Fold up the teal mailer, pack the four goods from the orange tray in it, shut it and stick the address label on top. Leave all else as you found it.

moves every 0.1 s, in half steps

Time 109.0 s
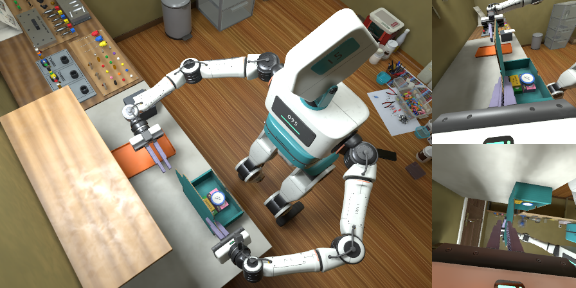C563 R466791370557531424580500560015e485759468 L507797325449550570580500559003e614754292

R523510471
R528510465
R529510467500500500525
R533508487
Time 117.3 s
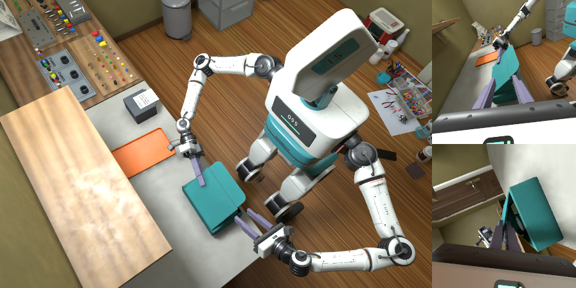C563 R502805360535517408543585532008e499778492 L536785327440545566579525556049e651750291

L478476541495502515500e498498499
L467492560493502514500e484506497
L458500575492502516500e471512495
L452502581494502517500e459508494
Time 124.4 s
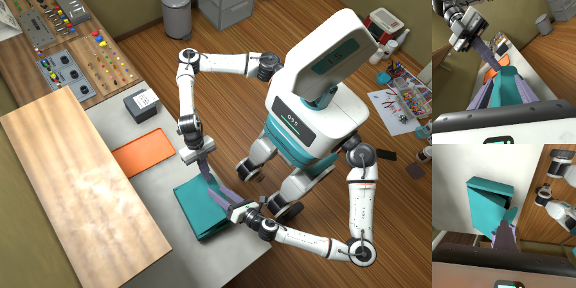C563 R505794364528587458583500556000e484744466 L512799355432534566570557543062e630767293

R469462494 L500484500507504490500
R459486483500502500500 L500492500503502495500
R443510466500504500500 L498498499
R429528453
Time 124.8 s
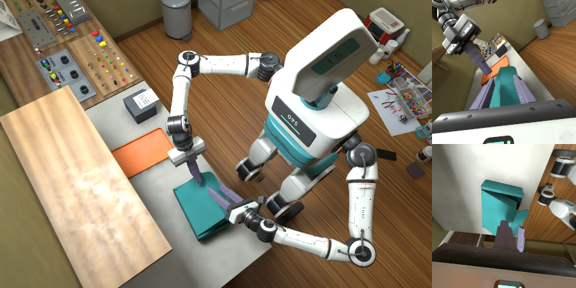C563 R494793358528586458584499555000e483743462 L512797355435535567573553543054e629765292

R429540444500502500500
R435546436
R442550430499504502500
R452552428
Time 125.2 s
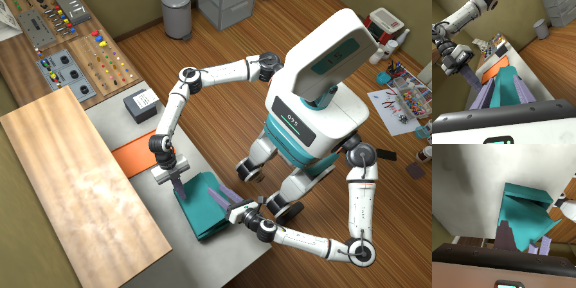C563 R480803344528586458585499553000e485747446 L512797355435535567573553543054e629765292

R466556437498504504500
R478562448
R494574457499504502500
R510580465
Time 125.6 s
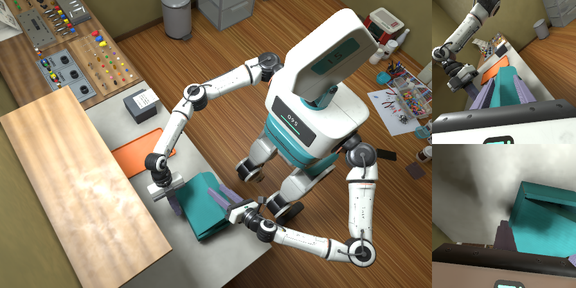C563 R477815334527586457585499552000e491753431 L512797355435535567573553543054e629765292

R515554483
R513520500
R512506508
R512504508
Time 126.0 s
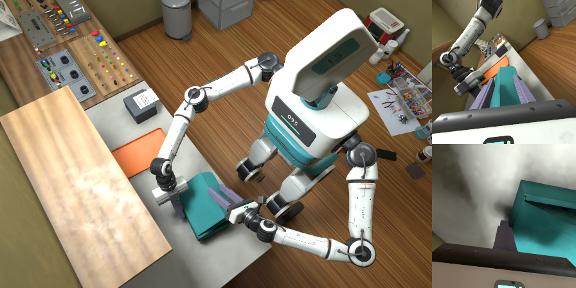C563 R481823333526586457586500551000e492757431 L512797355435535567573553543054e629765292

hold
hold
hold
R502500501
hold
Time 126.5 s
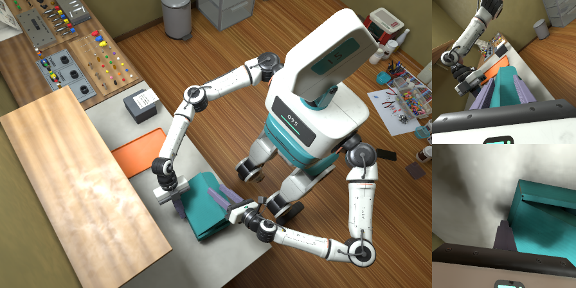C563 R481823333526586457586500551000e491757432 L512797355435535567573553543054e629765292

hold
L495508497501502498495
L489514495501504498500
L486516493
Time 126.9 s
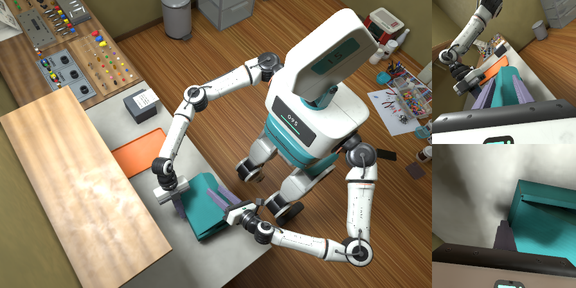C563 R481823333526586457586500551000e491757432 L510798354436535569574552542049e627766293

L485516490
L483516490
L483514490
L488508492
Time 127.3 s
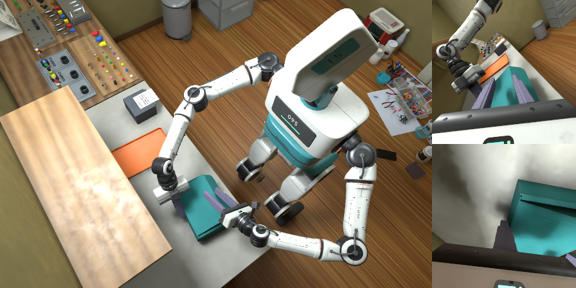C563 R481823333526586457586500551000e491757432 L507801352436535569574552542049e624768294

hold
hold
L500502500500500500479
hold
